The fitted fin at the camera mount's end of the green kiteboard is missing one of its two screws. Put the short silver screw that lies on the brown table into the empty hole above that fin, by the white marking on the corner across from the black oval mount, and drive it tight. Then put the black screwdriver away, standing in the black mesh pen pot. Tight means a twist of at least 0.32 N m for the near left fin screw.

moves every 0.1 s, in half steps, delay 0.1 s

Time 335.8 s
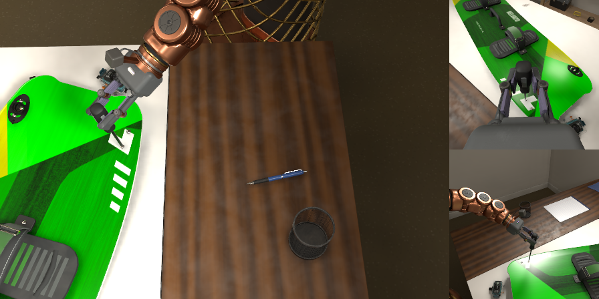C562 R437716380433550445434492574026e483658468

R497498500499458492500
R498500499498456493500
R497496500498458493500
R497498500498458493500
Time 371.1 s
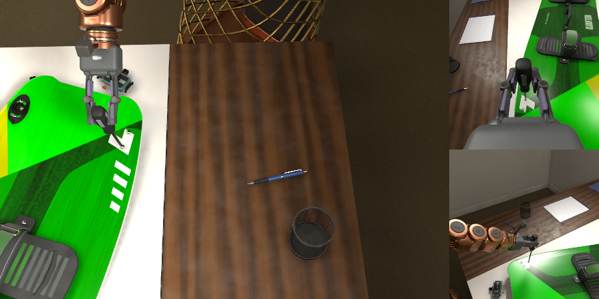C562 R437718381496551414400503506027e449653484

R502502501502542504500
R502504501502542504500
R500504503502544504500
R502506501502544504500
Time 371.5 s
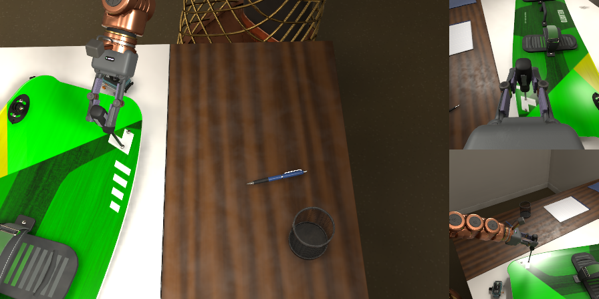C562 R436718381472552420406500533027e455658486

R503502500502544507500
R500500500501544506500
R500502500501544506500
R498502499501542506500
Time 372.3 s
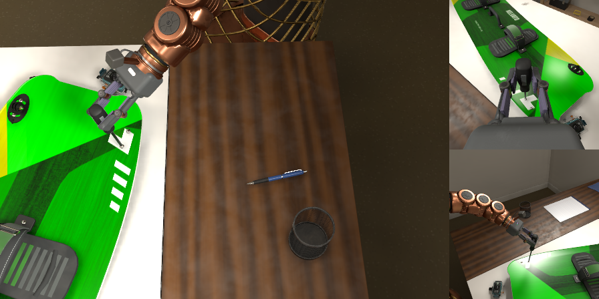C562 R436718381429550451439492579027e485662468

R504502501502542507500
R504494501500526503500e552518457
R504490501500506500500
R499488502498486496500
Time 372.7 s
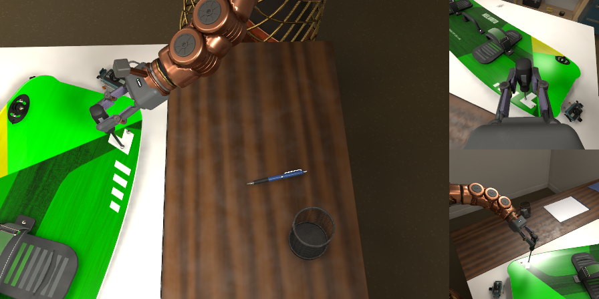C562 R437718381418548469460489591027e501666455

R499490502499470494500
R497500500499462494500
R497498500499458492500
R497500500499458492500
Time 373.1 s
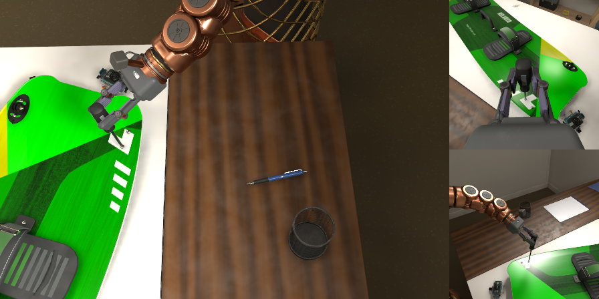C562 R437717381427549453442491581027e491659462

R499498502499458492500
R498500499499458492500
R496498502499458492500
R497500500498458493500
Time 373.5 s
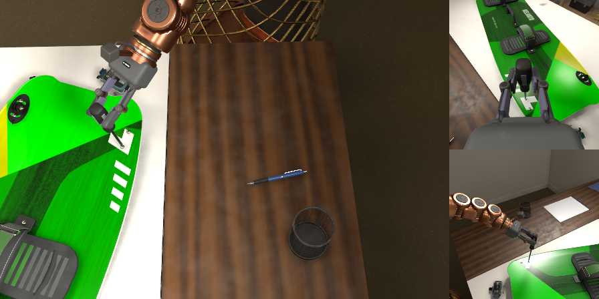C562 R437716380446551434421495561027e474655474

R499498502498456493500
R497498500498456493500
R496498502498458493500
R497498500498458493500
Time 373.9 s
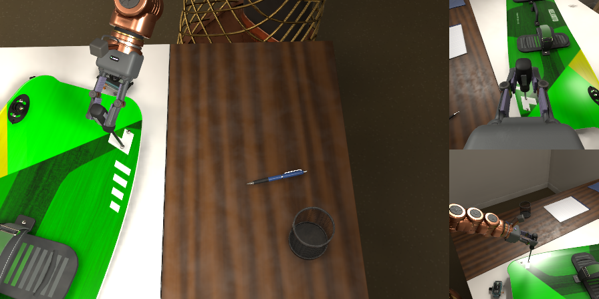C562 R437716381469552421406499535027e460654483

R497498500498458493500
R497498500498456493500
R496500502498456493500
R499502502498456493500
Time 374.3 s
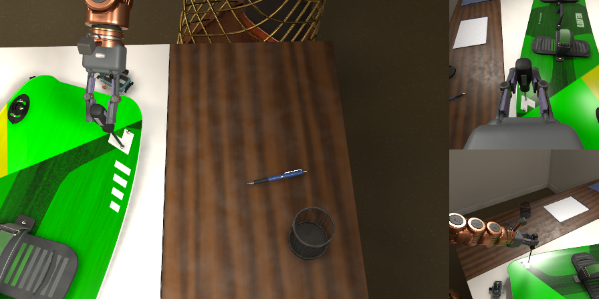C562 R437716380495553415400503507027e452651484

R496498502495458494500
R496498502495458494500
R496502502498458493500
R496498499496460495500
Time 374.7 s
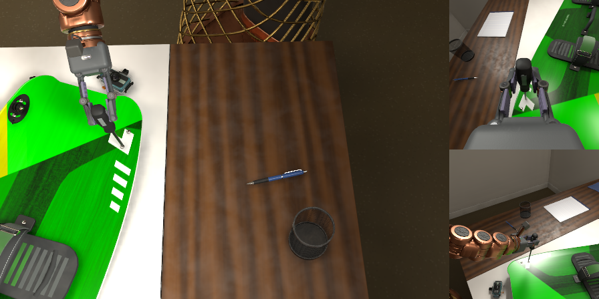C562 R437717380522551417403507478027e443653481

R499502502496462495500
R499500502496474495500
hold
hold
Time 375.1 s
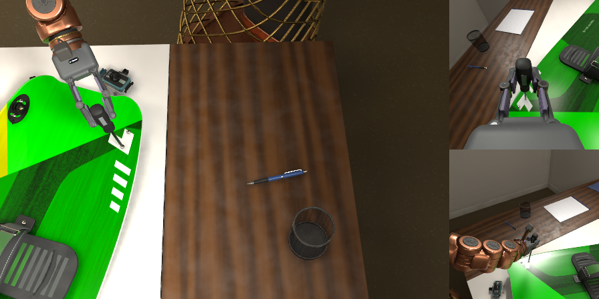C562 R436717381541550424410510458027e436659477

R499498502
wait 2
R497500500
R497502500
R497506500
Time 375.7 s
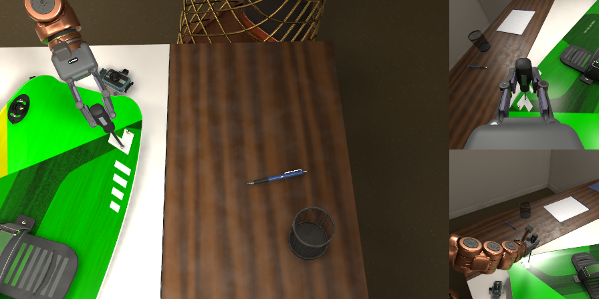C562 R436717381542549423410510457027e435660477

R500506500
R500506500
hold
hold
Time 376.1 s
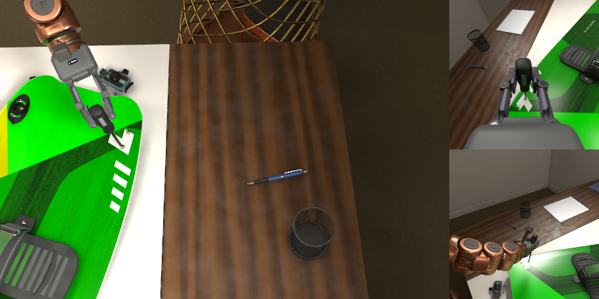C562 R436718381542549423410510457027e435661477

hold
R503502500
R506504499
hold
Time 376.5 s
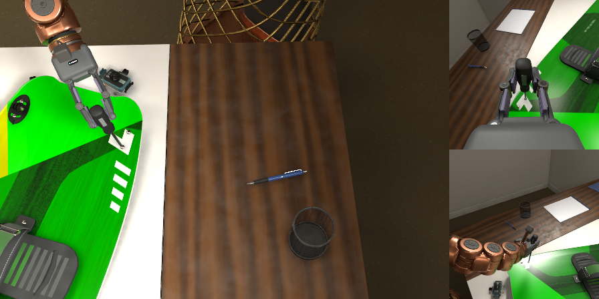C562 R436718381541549423410509457027e435661477

R503504500
R500502500
hold
hold
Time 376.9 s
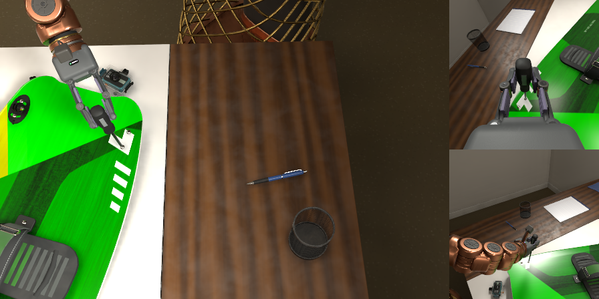C562 R436718381541549423410509457027e435661477

hold
R506504499
R507504498
R506502499
R502502501
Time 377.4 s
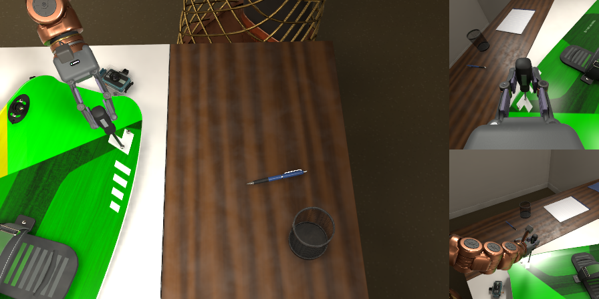C562 R437718380541549423410509457027e435661477

hold
R500502500
hold
hold
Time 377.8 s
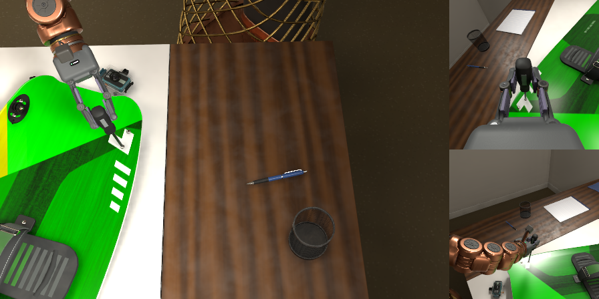C562 R437718380542549423410509457027e435661477

hold
R500502503500516503500
R502504504499532504500
R503502502501538506500
R503504500504540505500
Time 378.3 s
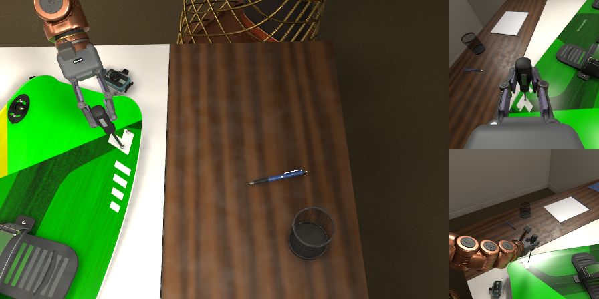C562 R437718381532548418406507467027e438658480

R502500501504540505500
R500502500502540504500
R500500500502542504500
R500502500504542505500
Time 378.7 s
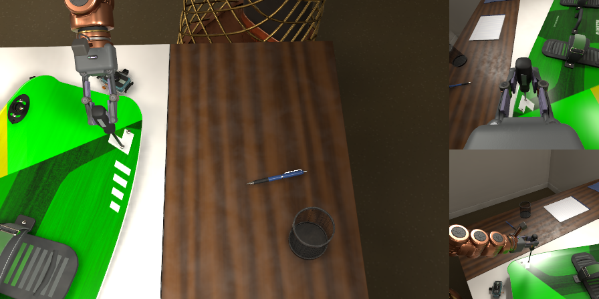C562 R437718381506550413400504495027e446654484

R502502501504542505500
R502504501504542505500
R502506501502542504500
R500506500502544504500
